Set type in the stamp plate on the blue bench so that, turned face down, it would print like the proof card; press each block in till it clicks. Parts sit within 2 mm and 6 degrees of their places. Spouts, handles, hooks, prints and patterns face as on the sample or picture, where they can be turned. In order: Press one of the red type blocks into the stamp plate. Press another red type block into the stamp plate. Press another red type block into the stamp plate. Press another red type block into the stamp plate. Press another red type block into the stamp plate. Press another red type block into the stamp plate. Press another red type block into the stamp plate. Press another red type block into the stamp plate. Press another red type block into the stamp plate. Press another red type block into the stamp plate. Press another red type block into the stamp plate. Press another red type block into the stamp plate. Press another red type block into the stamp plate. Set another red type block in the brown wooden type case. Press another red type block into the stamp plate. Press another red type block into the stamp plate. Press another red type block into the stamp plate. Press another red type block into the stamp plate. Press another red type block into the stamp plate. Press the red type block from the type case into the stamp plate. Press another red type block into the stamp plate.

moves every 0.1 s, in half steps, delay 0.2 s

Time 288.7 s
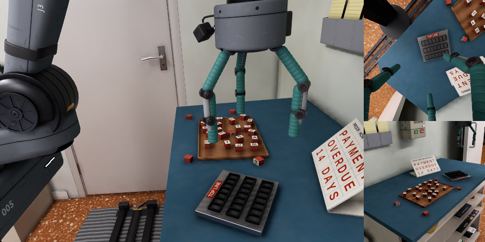C523 R523550350500600499502501600128e466462348

hold
B500503500
B500510500
B500520500
B500531500
B500540501
B500548501
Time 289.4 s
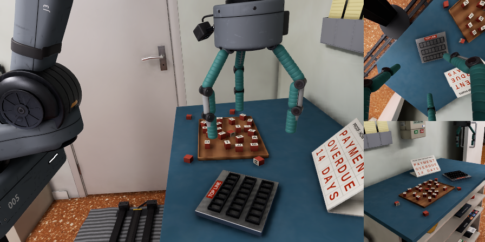C523 R523550356500600500502500600128e466462352

B499555501
B499560501
B500563501
B500566500
B500567500
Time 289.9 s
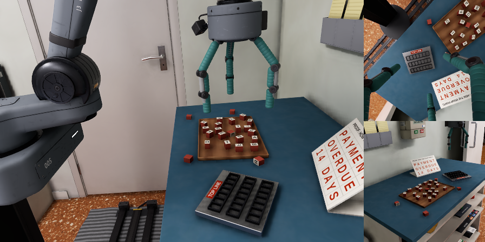C523 R523550386501600499501501600128e466462379

B500566501
B500563501
B500560501
B500554501
B500547500
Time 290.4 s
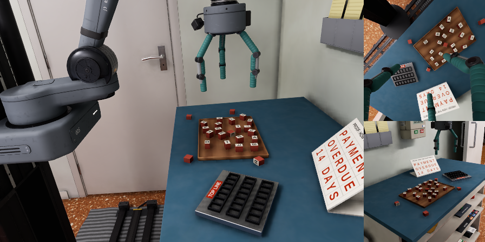C523 R524550423500600499501501600128e467462416

B500539500
B500531500
B500522501
B500511501
hold
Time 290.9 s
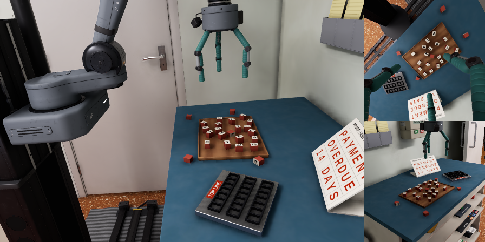C523 R524550445500600499501501600128e467462441

hold
hold
hold
hold
R500504500
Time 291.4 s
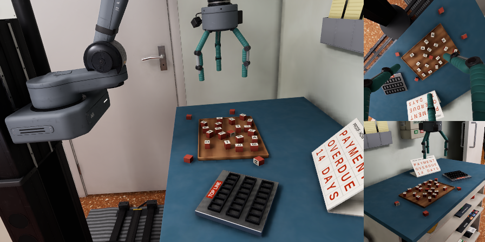C523 R524550446500600499501501600128e467462443

R500516498e500516500
R500532500e500534500
R500546500e500544500
R500552500e502544500
R500548500e502542500
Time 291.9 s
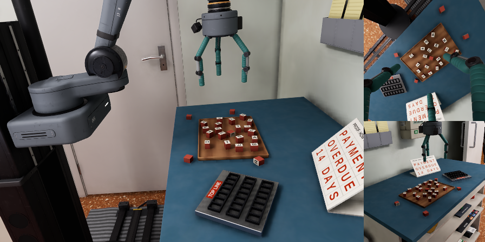C523 R524556447500600499501501600128e467465443

R500542500e500540500
R500538500e500540500
R500536500e498540500
R500526500e496538500
hold
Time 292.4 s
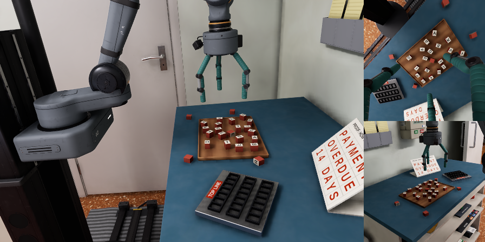C523 R524568447500600499501501600128e468477444

hold
R500500500
hold
hold
R494504506502500500460
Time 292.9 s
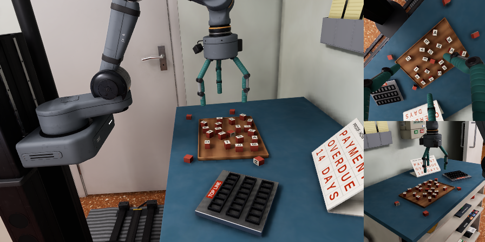C523 R524570447501600499501501600128e467482444

R486510514508500500460
R470526527524498500460
R455544537538496501460
R449556543548496501460
R451560545550496501460
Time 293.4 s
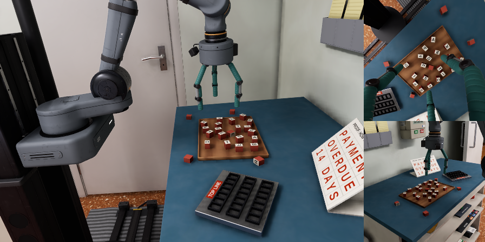C523 R520575451500599512500488599111e465481442

R469550535536498501460
R488534522520500500460
R496518510508500500460
R498506502502500500463
hold
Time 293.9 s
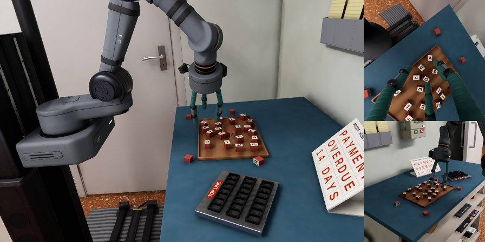C523 R511587460498591542497458591066e467481435

hold
hold
R498510504
R498522508500498500500
R498530510
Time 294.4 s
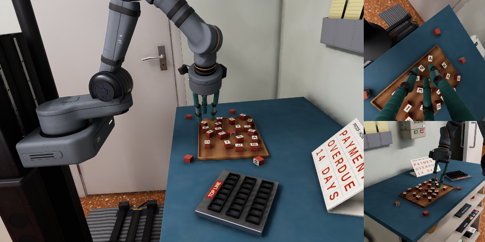C523 R511588460498591542497458591034e468482434

R500532512
R500530512500500498500
R500526512
R500520508
R498514506
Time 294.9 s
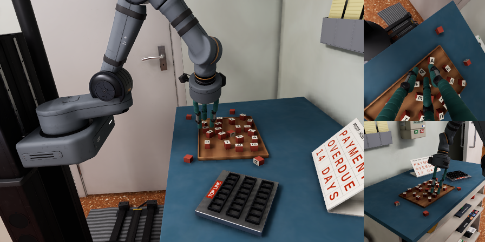C523 R510596463498591542496458591034e473484435

hold
hold
hold
hold
hold
R502500500
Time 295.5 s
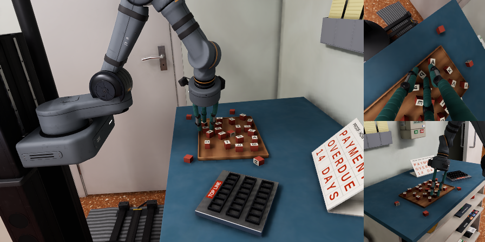C523 R510598464499591542496458591034e475485436

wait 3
R500502500500500500466
hold
R500502500
hold
hold
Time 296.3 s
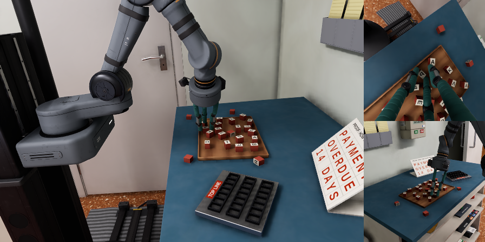C523 R510599464499591542496458591028e475485436

hold
hold
hold
R500486500
R500468500
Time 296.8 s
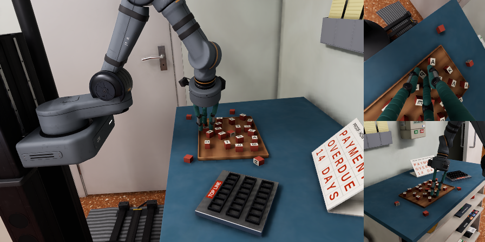C523 R510599464499591542496458591026e475485436

R500452490
R502446476500504500500
R509456446500512502500
R515470416500518502500
R520484394500522502500
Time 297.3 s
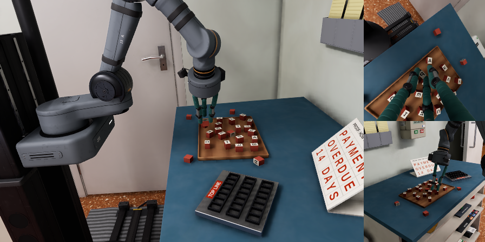C523 R511589462500591542497458591025e468482435

R520492380498524500500
R520496376498526500500
R520494376500528500500
R522494376500528500500
R522496376500526498500
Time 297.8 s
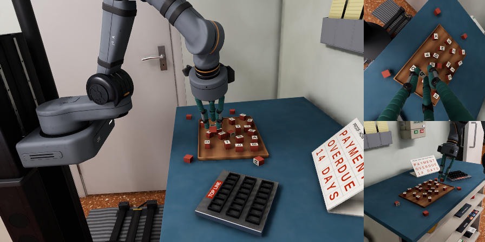C523 R515584433507591540517459590025e466481420

R520496378500526498500
R518500382500526500500
R516514402500520500500
R513528432500514498500
R509532462
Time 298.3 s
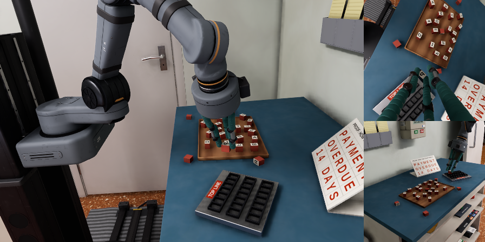C523 R521583400517591538539458582025e468485401

R502530486
R500520496
hold
hold
hold
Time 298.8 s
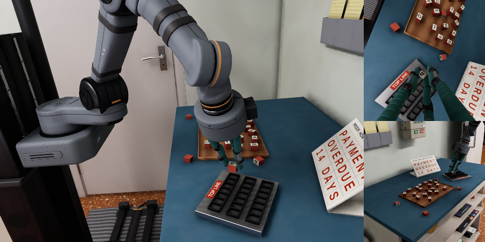C523 R523590389521590537544457579025e471489393

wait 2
R502506504
R502514504500498500500
R502518504
R500518500
R500516498
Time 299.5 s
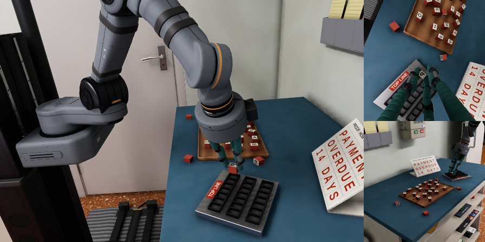C523 R523592390520591537543458580025e472490393

R500512500
hold
hold
hold
R500510502
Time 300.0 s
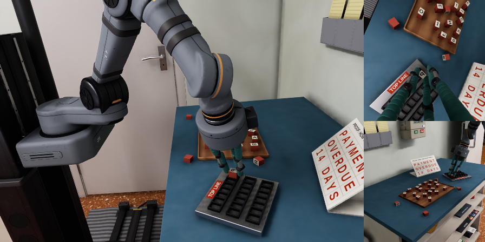C523 R523596390520591537543458580025e474491392

R502520504
R502522504
R504526504
R504526506
R504526506
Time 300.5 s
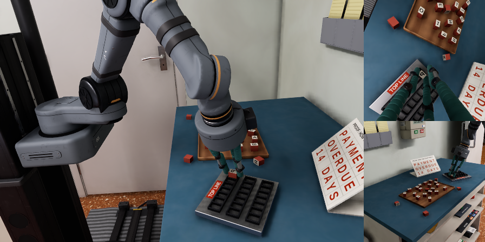C523 R523596390521590537543457580025e474491391

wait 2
R502516504
R502508502
R502502502
R502496502
hold
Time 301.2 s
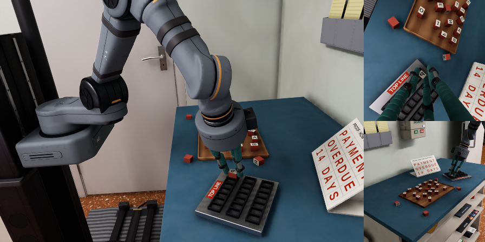C523 R523596390521591537543458580025e474491391

hold
hold
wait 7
R500496500500498500510
R500496500500498500508
hold
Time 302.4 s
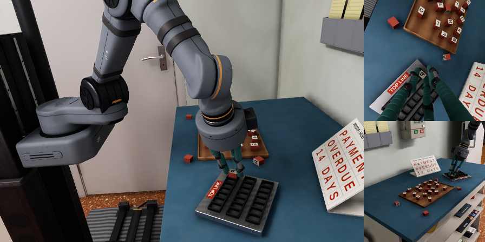C523 R523596390520591537543458580025e474491392

R500500500
R500494500
R500480500
R502466506500506502500
R508456516498514504500
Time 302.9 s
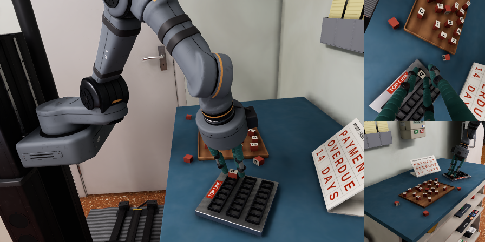C523 R523595390520591537542458580034e473491392

R517460536496526504500
R527474558494544506500
R533488575494558508500
R539496583494564506500
R539500587496568504500
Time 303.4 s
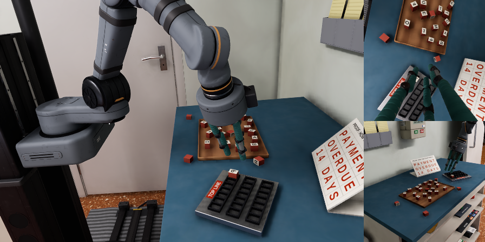C523 R527586398524592530560461571034e469485404

R539502587498568500500
R537502585498568496500
R535502583498566494500
R535504577500560492500e496514596
R533510565502552490500
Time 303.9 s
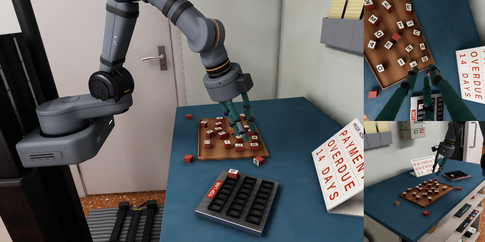C523 R537586421535593508590464523034e467482431

R525518546500538492500
R522522522500520496500
R514520506500508498500
R506510500
R500502500
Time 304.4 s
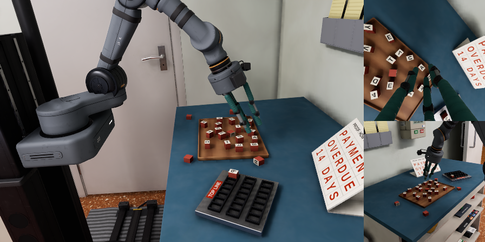C523 R545589436542591493590458486034e468487449

hold
hold
R506512500
R510524502
R512530500500498500500
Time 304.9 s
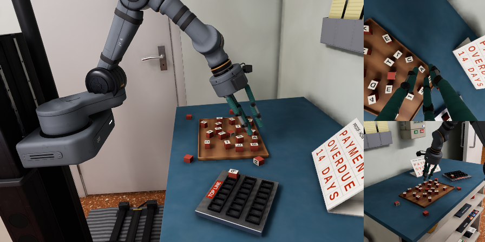C523 R546590436542590493589457485034e469487449

R512530498
R510522498
R508514500
R504508500500500500500
hold
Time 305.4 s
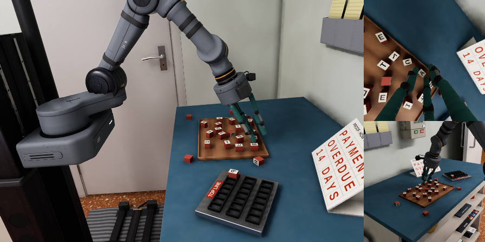C523 R549597436542591493589458486034e475491448

hold
hold
R502500500500500500466
R502502500
hold
hold
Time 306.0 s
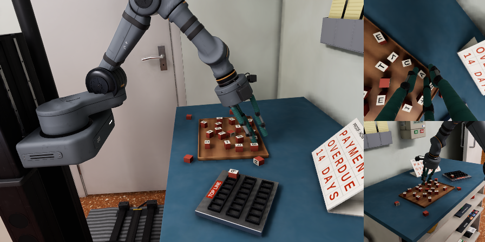C523 R550598436542591493589458486033e476492448

hold
hold
hold
hold
R500488500
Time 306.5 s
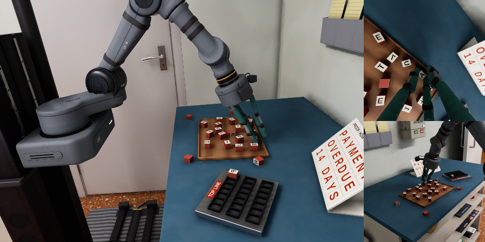C523 R550599436542591493589458486026e476492448

R500472500
R498456494500496502500
R492448486500490504500
R483454468500476506500
R473466448500462508500
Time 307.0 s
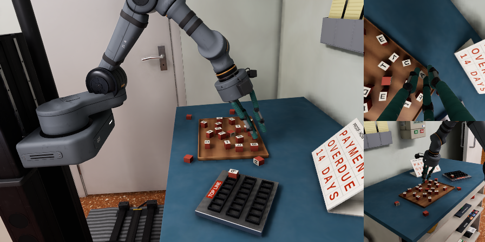C523 R549593436541591493590458487025e473489448

R463480429502450508500
R457490419502442506500
R451494415502438504500
R449494413504438504500
R449494413504438502500
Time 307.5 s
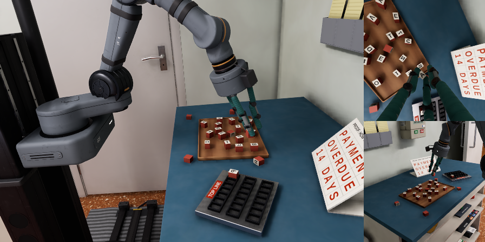C523 R541585421536593507591464522025e468484432

R449496411506438498500
R451498413506440494500
R451502417506444494500
R461514433506456494500
R473526454504468494500
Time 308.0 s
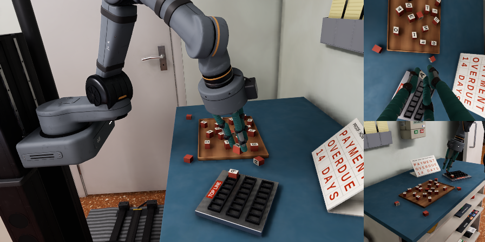C523 R527583397526592528564462567025e468485406

R484532476502482498500
R494530490500494500500
R498518498
R500506500
hold
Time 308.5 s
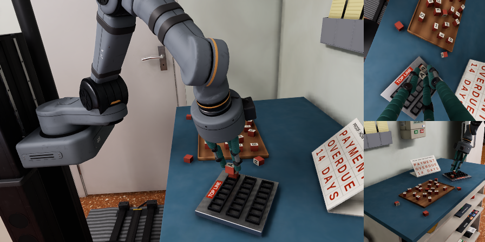C523 R521589386520590538544457579025e470490391

hold
hold
R500508500500498500500
R500514500500496500500
R500518500
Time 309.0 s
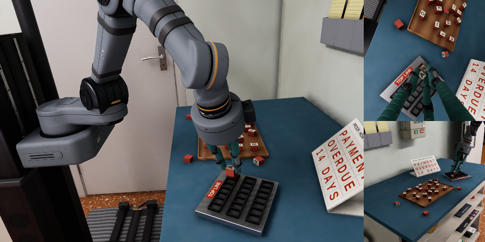C523 R521590386520591537544458579025e471490391

R500520500
R498518502
R500512500
hold
hold
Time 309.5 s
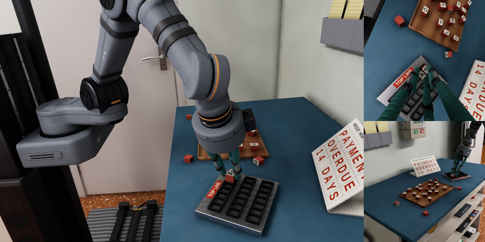C523 R521595386519591538543458580025e472492390

R500500500
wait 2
R500510502
R500518502
R502520502
R502526504
hold
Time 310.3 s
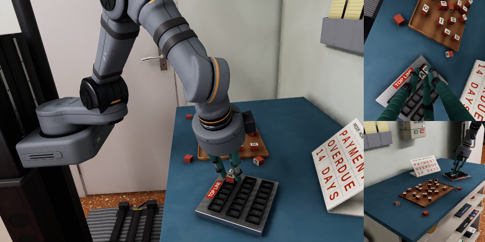C523 R521596386520590538543457580025e473492389

hold
hold
R502516502
R500508500
R500502500
R500498500
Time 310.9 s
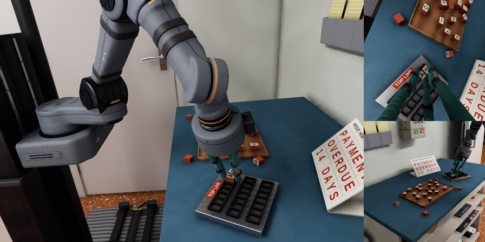C523 R521597386520590538543457580025e473493389

R500496500
hold
hold
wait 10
R500496500500498500510
R500496500500498500508
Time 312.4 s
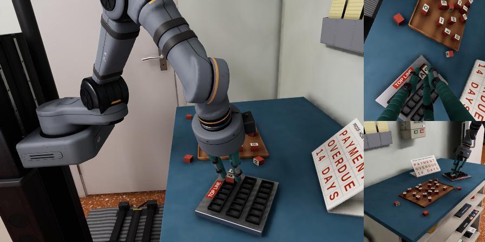C523 R521597386520591538543458580025e473492389

hold
hold
R498494500
R498480500
R502466506
